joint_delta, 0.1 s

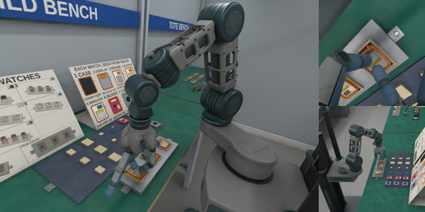R joints 34 -92 13 121 0 46 60, 371 181 847, 0 0 -100, 100 -4 0, 7, tips 0 -13 157, 122 0 140, 0 13 158, -123 0 140. Torso joints 525. Base. Camera 161 519 1253, 38 -82 -42, -88 -46 9

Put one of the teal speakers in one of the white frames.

R516519482496500522466501t500500500i501500499m500501500r499500499 B500500500
